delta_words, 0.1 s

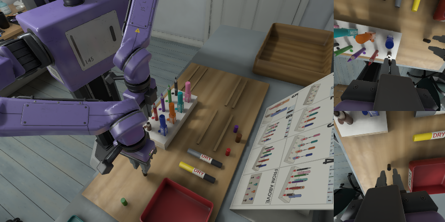R -112 533 273, 0 100 0, 89 0 -46, 21. L -104 485 424, 0 100 0, -52 0 -86, 8. Base. Camera 610, -6 74 67, 100 7 0

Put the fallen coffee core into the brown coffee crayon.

R away 1 tipaway 0 L right 0 tipaway 0 close 1 B500500500
